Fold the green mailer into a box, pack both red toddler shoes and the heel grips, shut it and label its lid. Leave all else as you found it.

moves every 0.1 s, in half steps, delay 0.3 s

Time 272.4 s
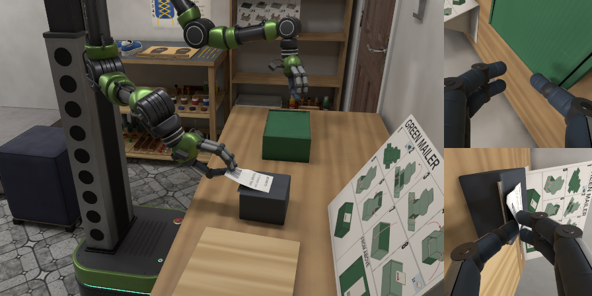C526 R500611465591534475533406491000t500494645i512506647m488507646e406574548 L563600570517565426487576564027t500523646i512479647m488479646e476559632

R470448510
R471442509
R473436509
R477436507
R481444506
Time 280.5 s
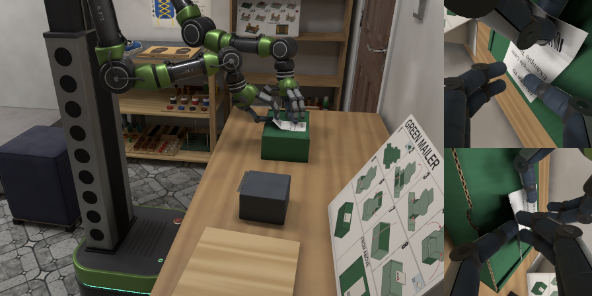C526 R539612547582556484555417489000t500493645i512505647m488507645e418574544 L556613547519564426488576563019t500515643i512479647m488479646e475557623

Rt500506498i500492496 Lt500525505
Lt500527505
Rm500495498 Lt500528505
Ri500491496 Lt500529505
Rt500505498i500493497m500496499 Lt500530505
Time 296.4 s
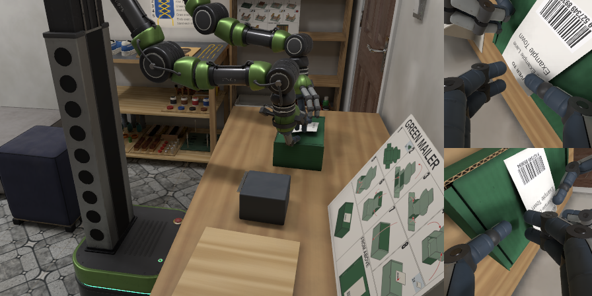C526 R554612517543566562535425556014t500484646i512515647m488515647e456560524 L566608537518565426486576563019t500516644i512479647m488479646e487544614

Lt500504501
Rt500479504 Lt500504501
Lt500504501
hold
Lt500502500
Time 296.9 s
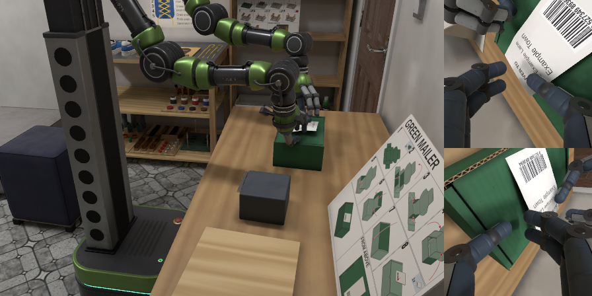C526 R554612517543566562535425556014t500484646i512515647m488515647e456560524 L566607538518565426486576563024t500520645i512479647m488479646e487544614

hold
L502502499
hold
hold
Rt500479503
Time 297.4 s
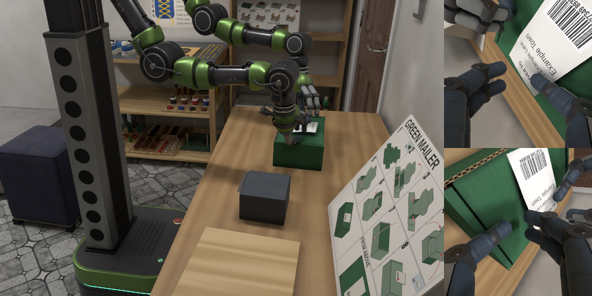C526 R554612517543566562535425556014t500484646i512515647m488515647e456560524 L566607538518565426486576563027t500523646i512479647m488479646e487544614

hold
Lt500499499
hold
L501500497
L503502495500496500500
Rt500480504 L505502490500494500500
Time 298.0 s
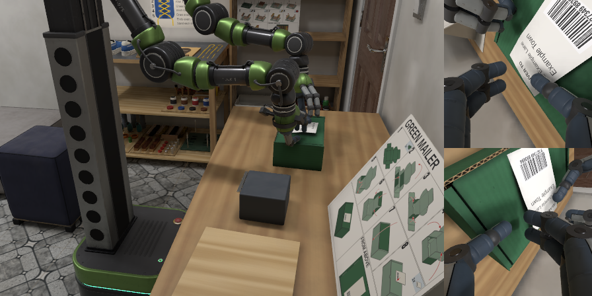C526 R554612517543566562535425556014t500484645i512515647m488515647e456560524 L567607538518565426486576563026t500523645i512479647m488479646e487544614

L506504487500490500500t500500501
L506504485500490500500
L506504485500490500500
L506504487500490500500
L505502490
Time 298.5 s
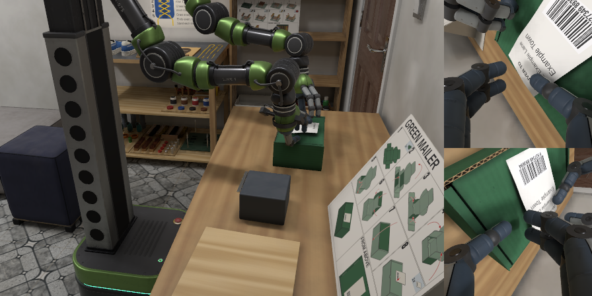C526 R554612517543566562535425556014t500484645i512515647m488515647e456560524 L567608536521565426484576563026t500523645i512479647m488479646e488543613

Lt500499500
hold
hold
hold
L501504502
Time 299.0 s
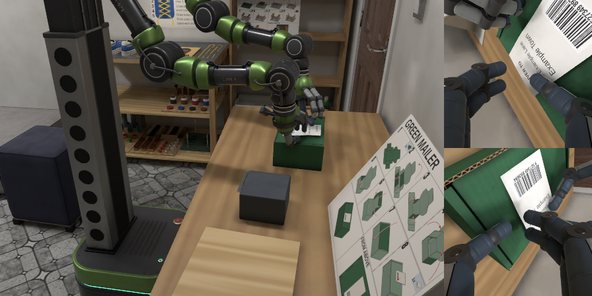C526 R554612517543566562535425556014t500484645i512515647m488515647e456560524 L568608534524565428481576562026t500522646i512479647m488479646e488541611

L501510502
L501512502t500501500
L501514502
L501514504
L501514504
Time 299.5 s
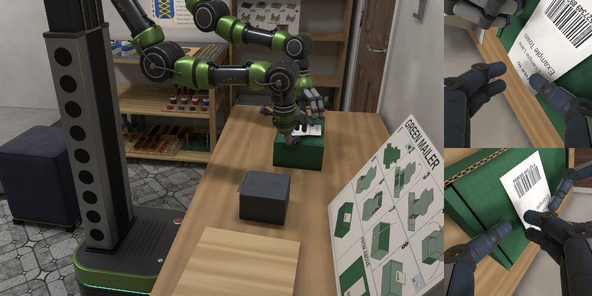C526 R554612517543566562535425556014t500484645i512515647m488515647e456560524 L568609534524565428481576562025t500522646i512479647m488479646e489541611

hold
hold
L498504501506500498500t500501500
Rt500481504 L497502499511500494500
L496504493520500489500
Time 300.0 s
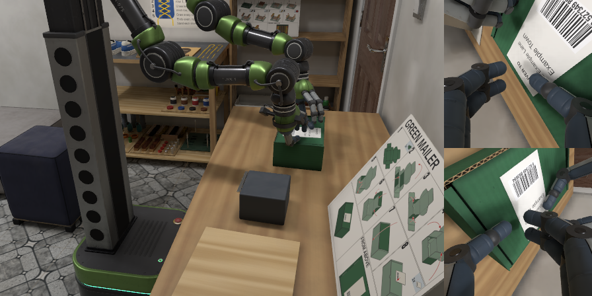C526 R554612517543566562535425556014t500484645i512515647m488515647e456560524 L569611534524565428481576562025t500522646i512479647m488479646e489540611

L492504490528500482500t500503500
L492504488535500478500
L491504486541500476500t500504501
L491504484541500476500t500505501
L491506484541500476500t500506502
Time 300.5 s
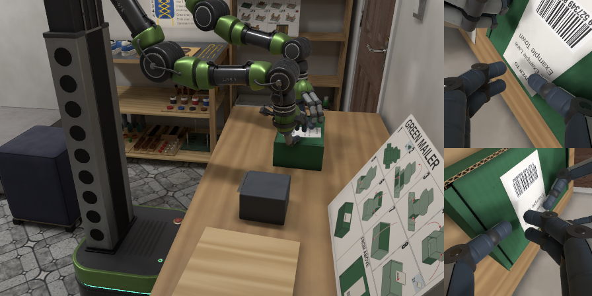C526 R554612517543566562535425556013t500484645i512515647m488515647e456560524 L568612534528570434485571569024t500520644i512479647m488479646e487540607

L491508486534500481500
L492508490527500485500t500506502
Lt500506502
Lt500506502
L497508497
